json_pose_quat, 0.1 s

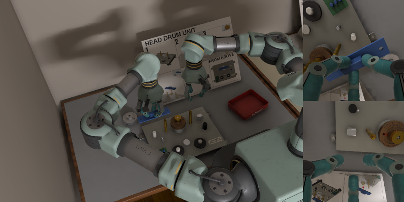R 522 37 149, 0 -1 -100, 48 88 -1, 36, tips 0 -26 146, 22 13 147, -22 13 147. L 503 221 153, 0 0 -100, 5 100 0, 17, tips 0 23 146, 12 -7 146, -12 -6 146. Base. Camera -285 462 1066, 66 -20 -72, -38 -92 -9
{"right": {"position": [0.522, 0.037, 0.149], "rotation": [0.001, 0.250, 0.968, -0.003], "gripper": 0.036, "thumb": [0.000, -0.026, 0.146], "index": [0.022, 0.013, 0.147], "middle": [-0.022, 0.013, 0.147]}, "left": {"position": [0.503, 0.221, 0.153], "rotation": [0.001, 0.023, 1.000, -0.002], "gripper": 0.017, "thumb": [0.000, 0.023, 0.146], "index": [0.012, -0.007, 0.146], "middle": [-0.012, -0.006, 0.146]}, "base": [0.000, 0.000, 0.000]}

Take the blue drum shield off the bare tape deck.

{"right": {"position": [0.498, 0.100, 0.143], "rotation": [0.001, 0.249, 0.968, -0.001], "index": [0.023, 0.013, 0.147], "middle": [-0.023, 0.013, 0.147]}, "left": {"position": [0.516, 0.297, 0.136], "rotation": [0.002, 0.023, 1.000, 0.001], "gripper": 0.002, "thumb": [0.000, 0.004, 0.137], "index": [-0.014, 0.008, 0.127], "middle": [0.013, 0.007, 0.129]}}
